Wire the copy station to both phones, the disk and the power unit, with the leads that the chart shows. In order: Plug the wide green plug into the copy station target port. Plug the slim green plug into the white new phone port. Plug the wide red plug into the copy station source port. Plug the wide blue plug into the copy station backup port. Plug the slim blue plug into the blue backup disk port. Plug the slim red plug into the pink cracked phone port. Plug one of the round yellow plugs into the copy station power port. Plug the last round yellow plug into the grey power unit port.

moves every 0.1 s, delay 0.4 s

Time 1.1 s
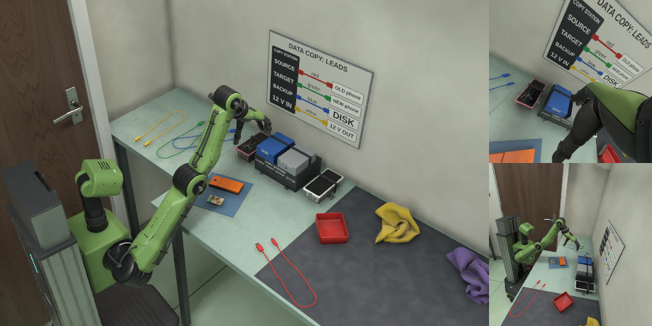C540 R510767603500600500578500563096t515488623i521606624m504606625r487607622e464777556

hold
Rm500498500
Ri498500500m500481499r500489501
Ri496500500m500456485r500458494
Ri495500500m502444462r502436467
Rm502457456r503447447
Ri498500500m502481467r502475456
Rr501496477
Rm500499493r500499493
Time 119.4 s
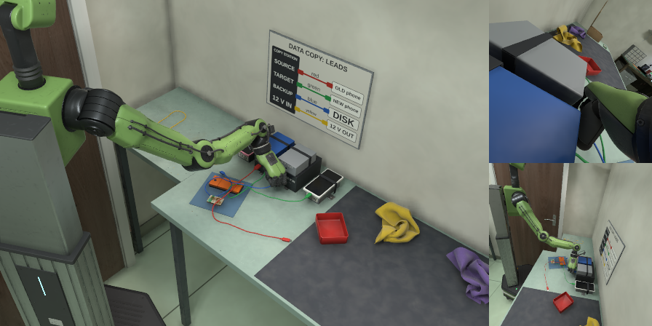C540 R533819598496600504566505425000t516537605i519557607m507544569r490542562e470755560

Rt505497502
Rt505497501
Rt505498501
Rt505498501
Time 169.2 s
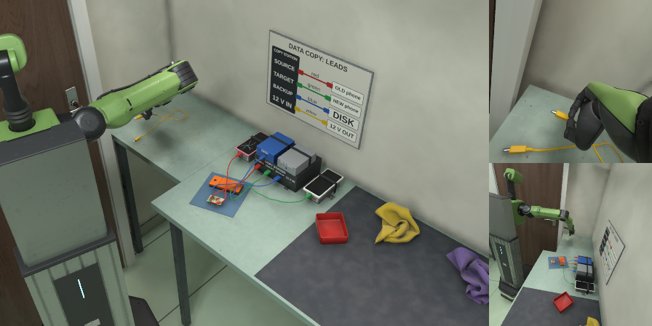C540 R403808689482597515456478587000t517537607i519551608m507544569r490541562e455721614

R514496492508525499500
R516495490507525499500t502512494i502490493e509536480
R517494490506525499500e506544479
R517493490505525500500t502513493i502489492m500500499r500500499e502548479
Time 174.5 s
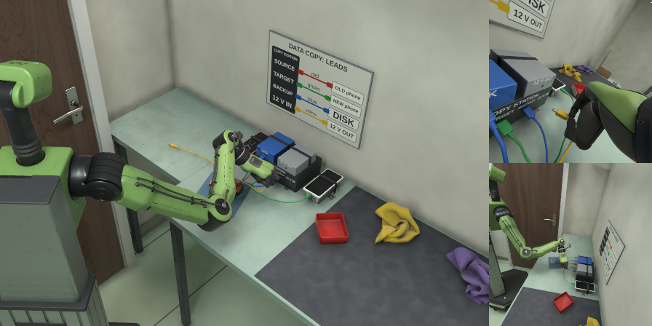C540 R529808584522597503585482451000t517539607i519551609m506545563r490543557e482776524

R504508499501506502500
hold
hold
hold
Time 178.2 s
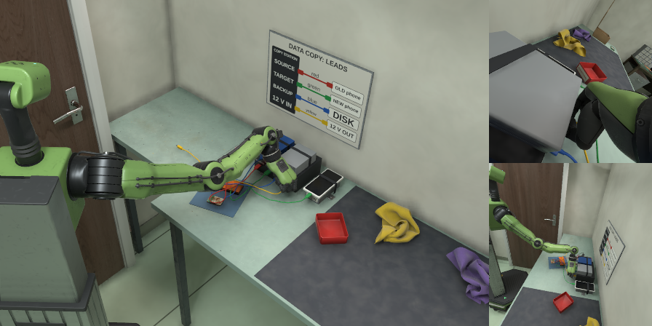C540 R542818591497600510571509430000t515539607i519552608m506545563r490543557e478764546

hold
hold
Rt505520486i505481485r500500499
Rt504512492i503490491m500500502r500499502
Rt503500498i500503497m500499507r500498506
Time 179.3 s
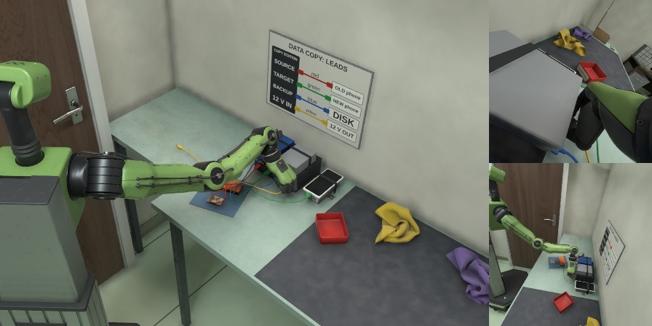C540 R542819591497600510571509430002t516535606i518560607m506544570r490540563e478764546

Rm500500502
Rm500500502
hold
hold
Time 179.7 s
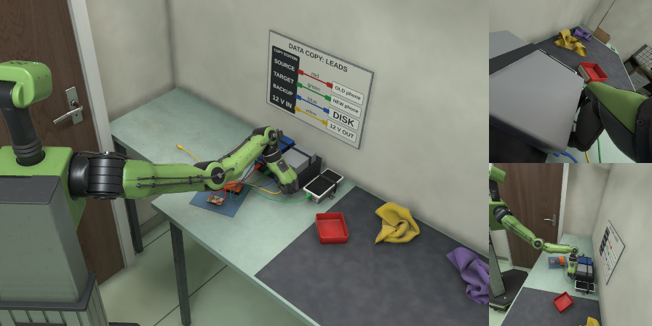C540 R542819591497600510571509430008t518530607i518563608m506544572r490540566e478764546

R497486499499500498500t500499500i500501500
R492474500498499496500
R486470504500498492500
R479474509503496488500
R471479512506493487500
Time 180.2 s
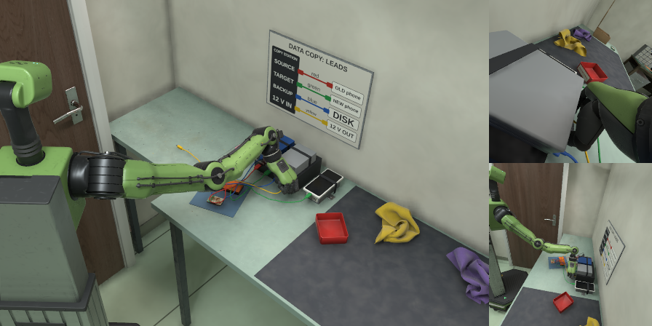C540 R542817591498600509571508430007t518531606i518563608m506544574r490540566e479765545

R463483513508491488500
R454487513509489490500
R447489513509487493500
R443492519508484499500
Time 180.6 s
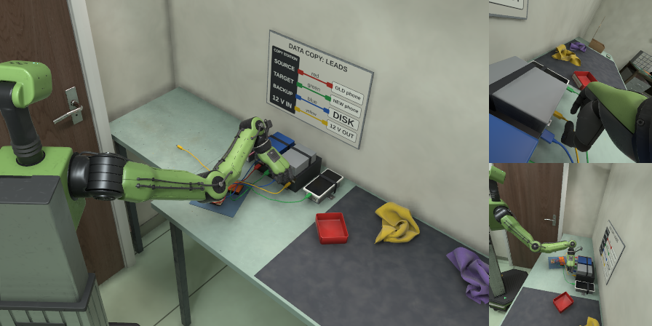C540 R535806594513598513575499434008t518530606i518564608m506544574r490540566e479771537

R445495528504481505500
R458500542498478510500
R471503554493476513500
R479504557490475514500
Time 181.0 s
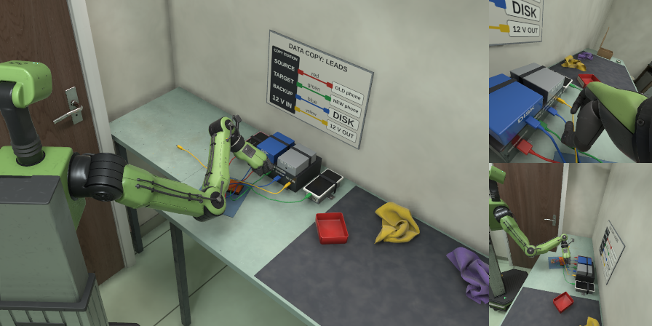C540 R514801600519594528586498449008t518530606i518564608m506544574r490540566e477779529

R480502554490474513500
R478500547491473510500
R474500540492472508500
R470503531493471504500
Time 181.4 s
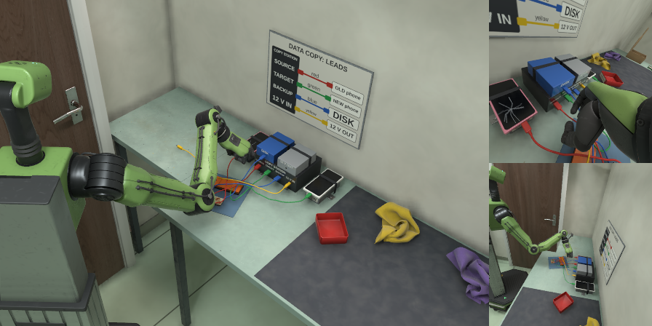C540 R500802619494597523597511479008t518530606i518564608m506544574r490540566e467780545

R465507524496470500500
R459515516501470496500
R453521510505471494500
R448526509508473494500
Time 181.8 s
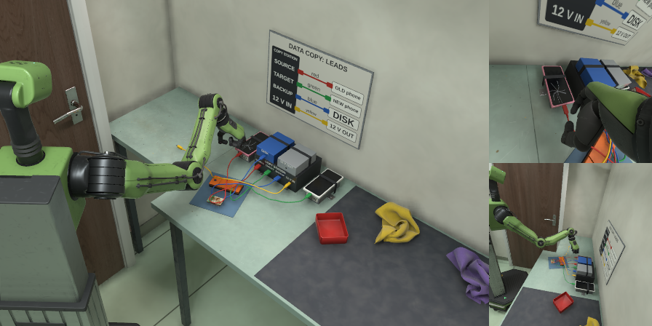C540 R489802635477597504596522516008t518530606i518564608m506544574r490540566e458773560

R445526513511475496500
R447523518511478498500
R452519521510481499500
R462514520508486500500
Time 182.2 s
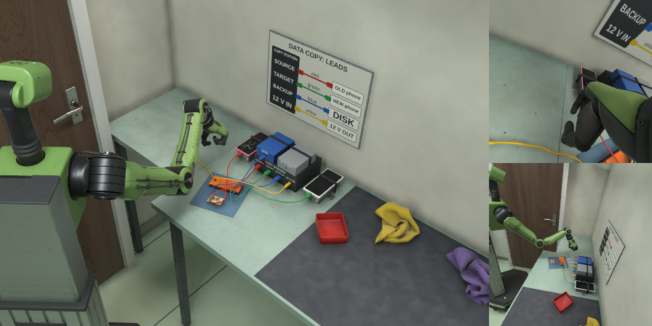C540 R471810639484599500583514555008t518530606i518564608m506544574r490540566e449783556

R471511516506490500500
R483505509504494500500
R493502503
hold
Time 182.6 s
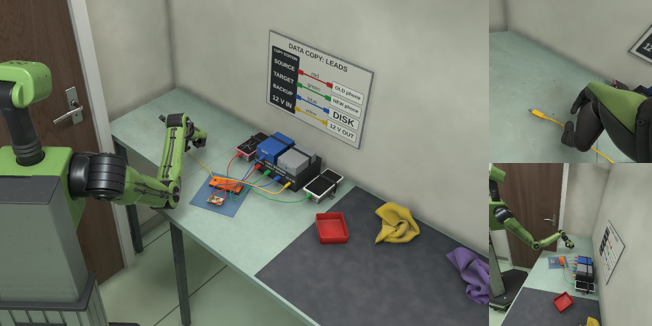C540 R452818647484598509565503576008t518530606i518564608m506544574r490540566e439791552

hold
hold
R499501501
R499503502
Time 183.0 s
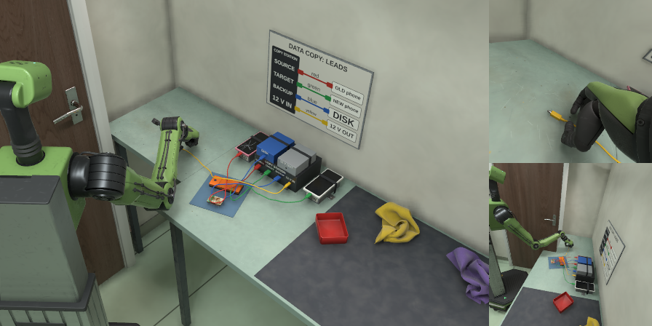C540 R448819650484598512560500580008t518530606i518564608m506544574r490540566e437792552

R498504503
R498504503500499500500
R497504503
R497504503
R497504503500499500500
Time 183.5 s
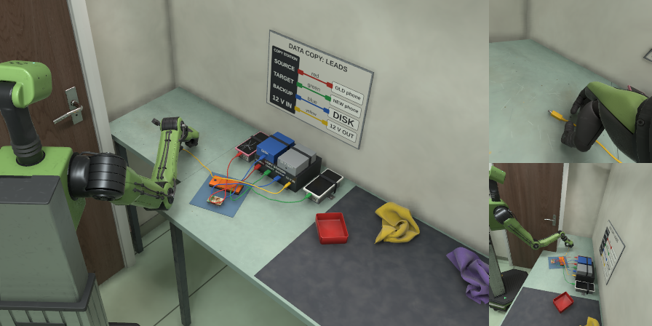C540 R447820650484598512560500580008t518530606i518564608m506544574r490540566e436791553

R498504503
R499505502
R499506501
R500506500
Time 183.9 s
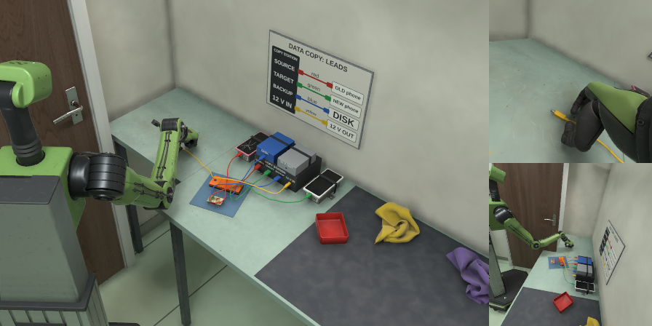C540 R446822651483598512559501580008t518530606i518564608m506544574r490540566e435791554

R500506500500500500500
R500506500
R500506499
R500506499
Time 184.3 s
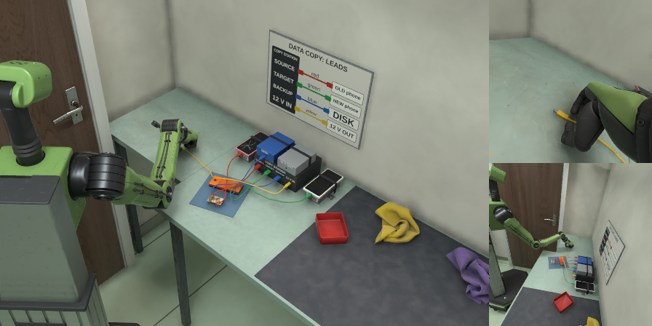C540 R446824652483598511559501581008t518530606i518564608m506544574r490540566e435791554

R500500500t499500500
hold
hold
hold
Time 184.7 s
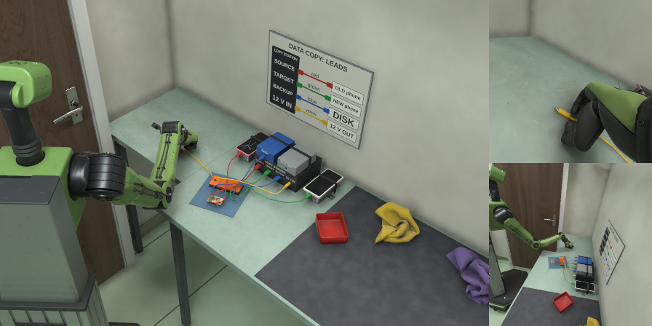C540 R446826652483598512559500581008t518531606i518564607m506544574r490540566e435791553

hold
Ri499500500
Rt500505500i500495500
hold
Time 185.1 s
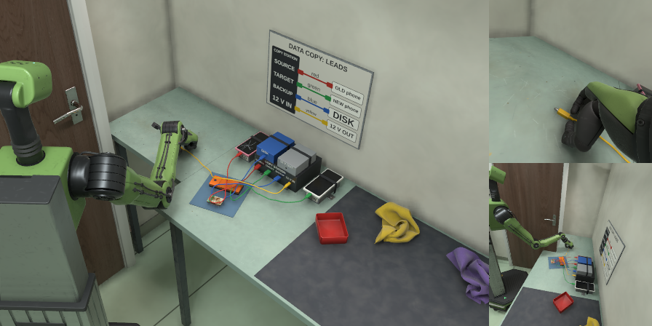C540 R446825652483598512559501581008t517531606i518564608m506544574r490540566e435791554

hold
Ri501495500
Ri500495500
Rt500501500
Rt500502500i500495500
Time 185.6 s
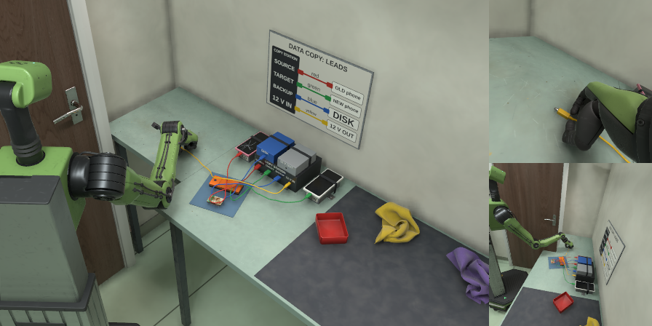C540 R446825652483598512559501581002t517535606i518560608m506544574r490540566e435791553

R499501500t501503500i501495500
Rt500499500i500499500
Rt502509495i502491494m500500499r500500498
Rt503518489i504483488m500500497r500500497
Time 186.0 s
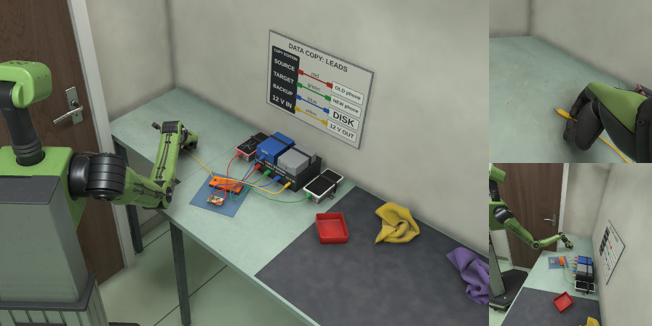C540 R446825652483598512559501581000t517536606i519556608m506544574r490540566e435791554

Rt504524484i505478483
R500500500i505480484m500500497r500500497
Ri505480484m500500497r500500497
Rt504523484m500500497
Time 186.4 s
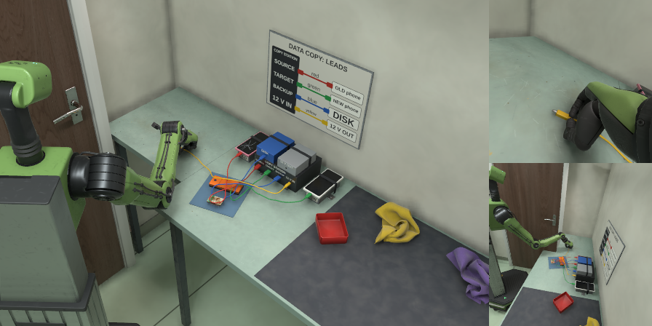C540 R446826652483598511559501581000t518538605i519553607m506544574r490540565e435791553

Rm500500497r500500497
Ri505479483m500500497
R502493497499502500500t504523483m500500497r500501497
R507479490499504500500
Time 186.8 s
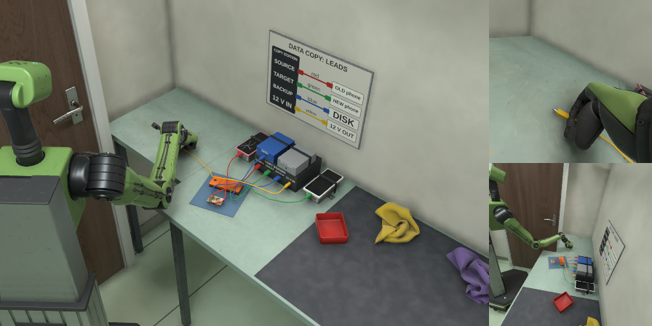C540 R446826652483598511559501581000t518539606i519552607m506544570r490540562e435791553

R514468479498508500500t504524483m500500497r500501498
R521466464497513501500
R526468453496518501500m500501498r500501498
R529469449495520501500
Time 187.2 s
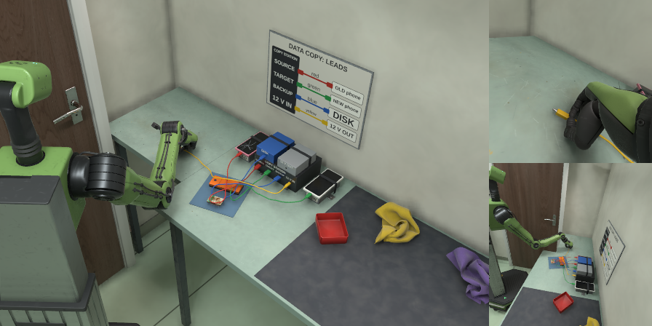C540 R446824651483598511560502580000t518539606i519552607m507544566r490541558e436791553

R533471453494522500500
R538475459492524500500
R545481466492525499500
R551488472493526498500
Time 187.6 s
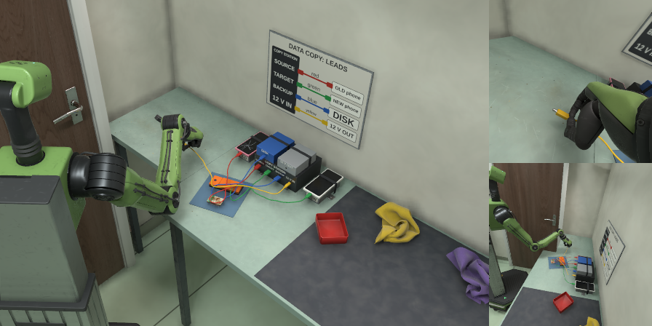C540 R455810636484598511575505566000t517539606i519552608m507544563r490542556e445793546

R553494471497526496500
R553498466501525493500
R548500460505524490500
R543500456507522488500
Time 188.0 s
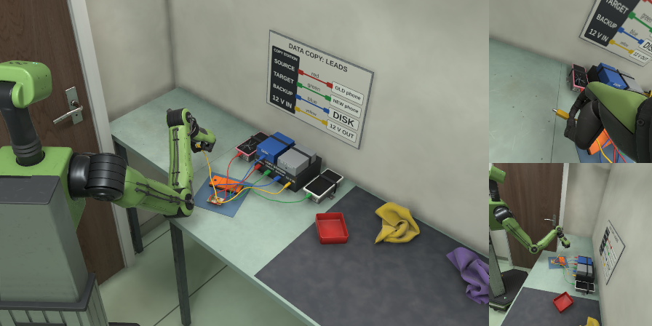C540 R472801620488599507592509537000t517539606i519552608m507545563r490542556e458788543

R540499458507521488500
R542499463506522489500
R547500471503524492500
R552503479500526496500
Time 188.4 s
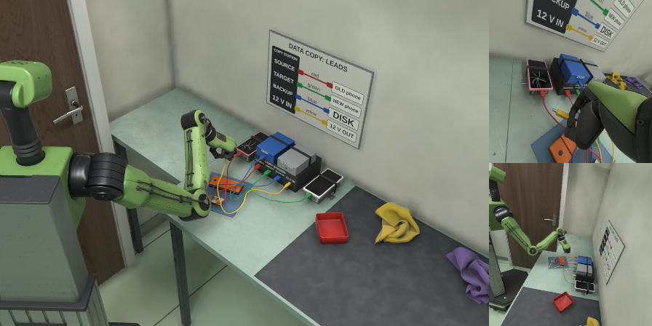C540 R493800606502599512600498502000t517539606i519552608m507545563r490542556e472785530

R551504485498525501500
R546505487496523503500
R536505488496519504500
R526504489497515504500
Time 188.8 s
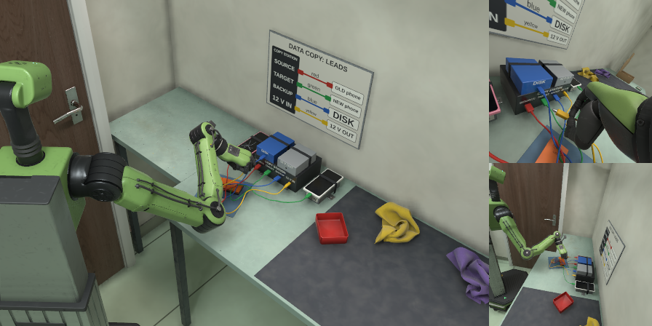C540 R511800593520597515594486470000t517539606i519552608m507545563r490542556e480778522

R515503492498509503500
R506501496499504501500
hold
hold
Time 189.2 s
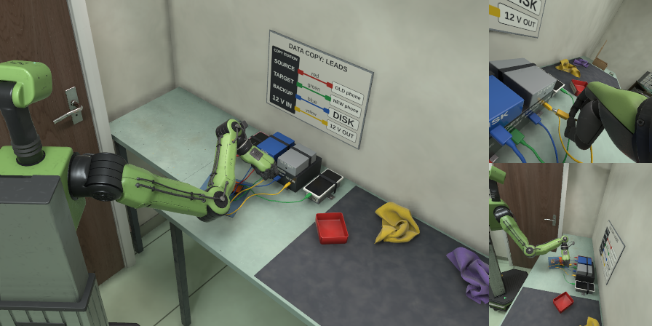C540 R529803587518598505581488443000t517539606i519552608m507545563r490542556e482773529

hold
hold
R500500500
hold
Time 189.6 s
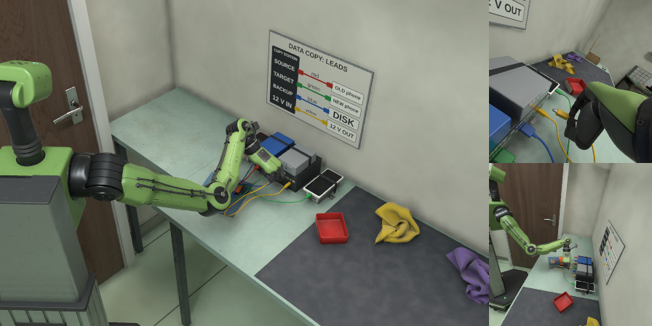C540 R532803586516599503578489439000t517539606i519552608m507545563r490542556e482773530

hold
R501500501500501501500
R502500503501503503500
R503500505502505504500
R504500505502506504500
R504500505502506504500
R502501505502505505500
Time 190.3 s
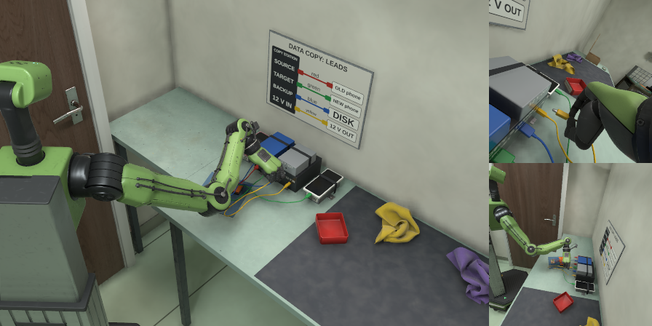C540 R532803586516599503578489438000t517539606i519552608m507545563r490542556e482772532

R502501505502505505500
R502500505502504504500
R503499505
R503500504501500502500
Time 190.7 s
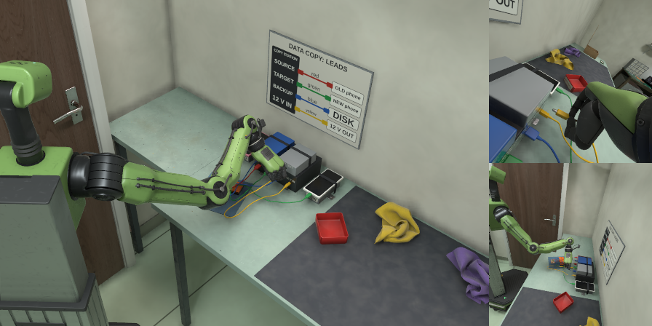C540 R533803588510599504573496431000t517539606i519552608m507545563r490542556e480770537

R504500504501500502500
R504500504502500501500
R504499505502500501500
R504500504
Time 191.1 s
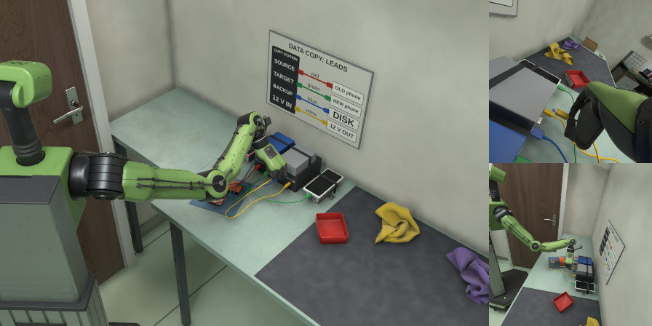C540 R534804590505600506570501428000t517539606i519552608m507545563r490542556e480768541

R504499504502500502500
R504500504
R505499505502500502500t505524482i506478481r500501500
R505500506502500502500
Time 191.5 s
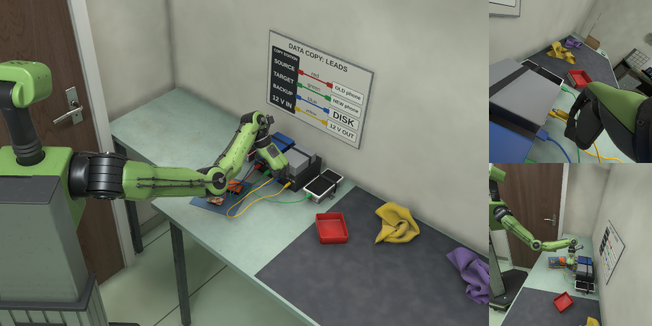C540 R536804592503600508569504428000t517539606i519552608m507545563r490542556e480766543

R506500507502500501500
R506500507503499501500
R507500508503499502500
R506500507
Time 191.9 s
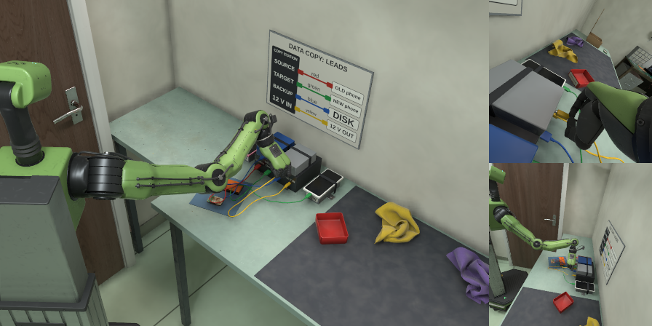C540 R537804593500600510569507428000t516539606i519552608m507545563r490543556e480763545

R506500507503500501500
R501502502499500498500
R501501502499499498500
hold
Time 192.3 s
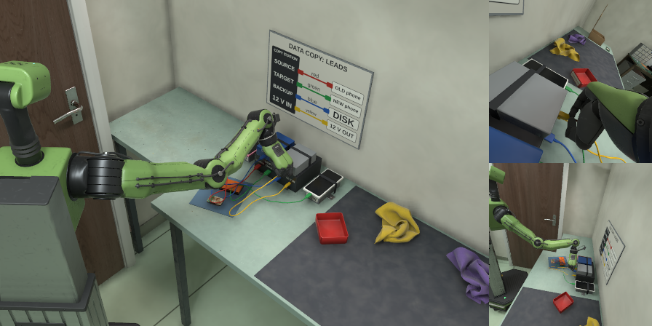C540 R538804594497599512569511428000t516540606i519552608m507545563r490543556e479761547

Rt505523483i505478482
hold
hold
R501502501500500500500
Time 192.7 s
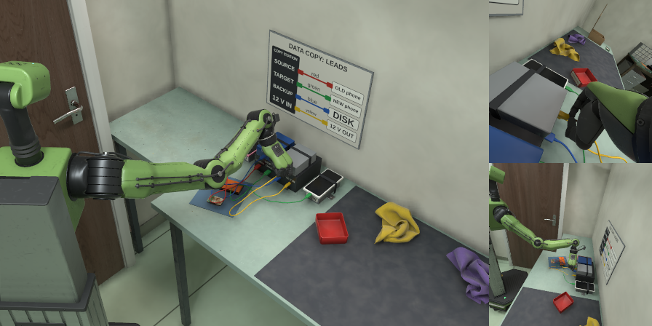C540 R538804594498599511569510428000t516540606i519552608m507545563r490543556e479762547

Rt506524482i506477481
hold
R501501502
Rt505523483i505478482
Rt504514491i503488490m500499503r500499503
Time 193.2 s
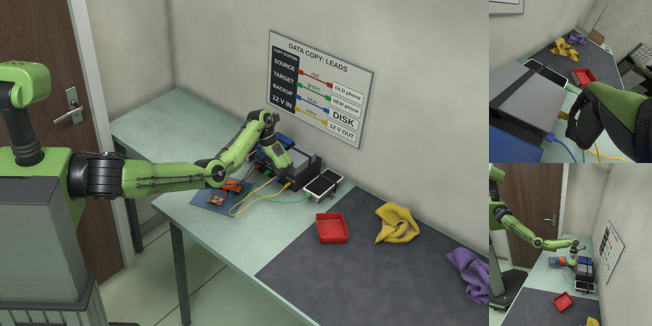C540 R538804594498599511568510428000t516540607i519552608m507545563r490543556e479762547

Rt502500497i500502497m500499504r500498508
Rt502493500i499510499m500500507r500499507
Rt502491501i499511500m500500505r500499506
Rt502491502i499510501r500499504
Rt503493501i499504501m500500502
Rt502497500i500500501m500500504
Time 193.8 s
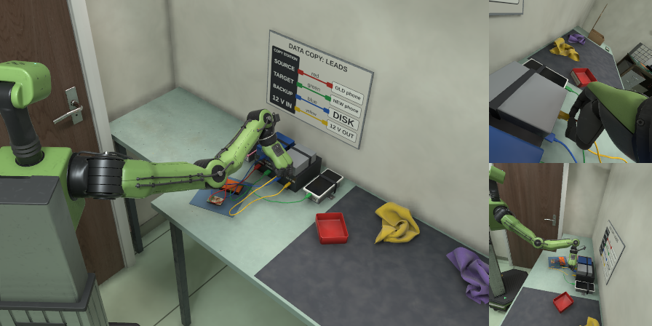C540 R538804595498599511569510428000t516539605i519554607m507544566r490541561e479762547

Rt500501500i500498500
Rt499503500i500498500
hold
hold
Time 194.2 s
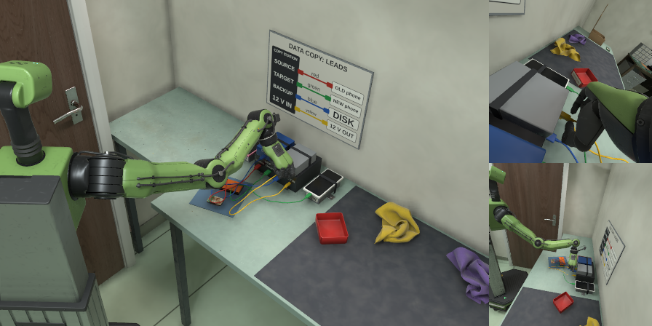C540 R538804595498599511569510428010t518529607i518564608m507544571r490540566e479762547

R497486498500499497500t499493500i499508500
R494474497500499494500t497484501i498516500
R490473497501497488500t498484502i498516501
R487481499504494484500
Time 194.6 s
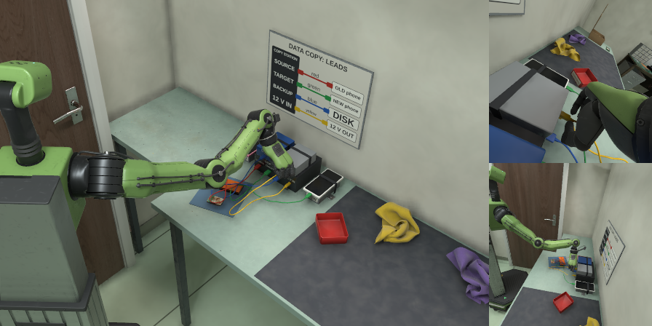C540 R538804595498599511569510428006t518531607i518562608m507544574r490540566e479762547

R484487499506492481500
R482487496508491480500
R478484491509491479500
R476481487510490479500
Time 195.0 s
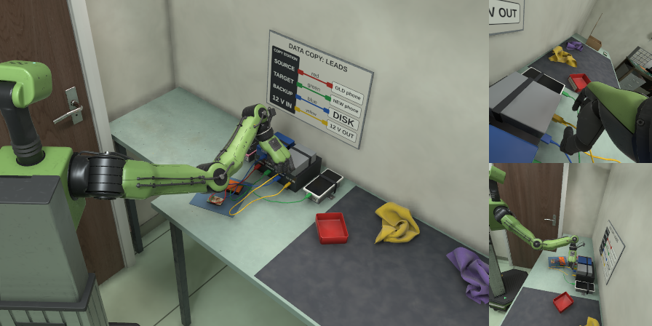C540 R536795594510599513572502430029t515517608i516577608m507544574r490540566e481767539

R473479483511490479500
R471478480511489480500
R471477478511489481500
R474477478511490482500
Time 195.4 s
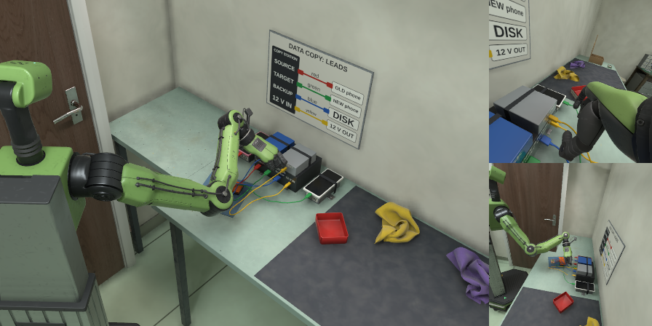C540 R529789592535590527578487439032t516515608i516579609m507544574r490540566e486771521

R479480481509491485500
R483484487507493488500
R487489493506494492500
R489492496504495494500
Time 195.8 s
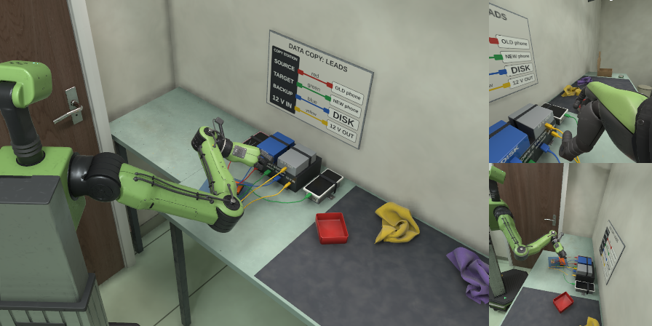C540 R518779584553571547581473449032t516515608i516579609m507544574r490540566e496757504

R493496498502497497500
hold
hold
hold
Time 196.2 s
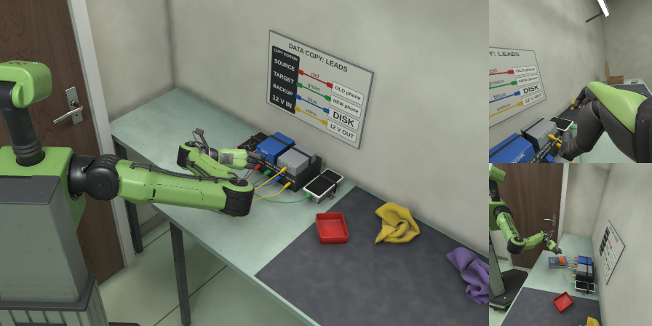C540 R511773579558556559581465454032t516515608i516579609m507544574r490540566e501738503

hold
hold
hold
hold
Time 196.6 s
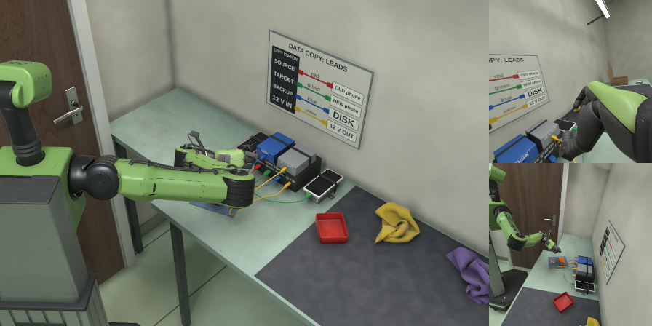C540 R510772579558554561582464455032t516515608i516579609m507544574r490540566e501737504

hold
hold
hold
hold
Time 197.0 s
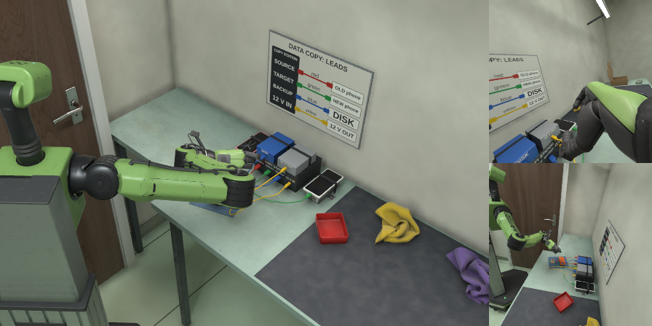C540 R510772579558554561582464455032t516515608i516579609m507544574r490540566e501737504

hold
hold
hold
